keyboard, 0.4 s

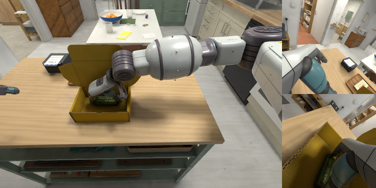R -174 491 428, 0 96 27, -100 1 -1, 82, tips 21 -12 152, 21 126 154, 9 54 86. L -435 271 293, 29 62 73, 94 -4 -34, 83, tips 21 14 152, 22 -125 154, 8 -54 93. Base. Camera 515, 0 72 69, 100 0 0

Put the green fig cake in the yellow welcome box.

R> d2 r42 s8 x1 thumb 0 0 1 middle 0 1 4
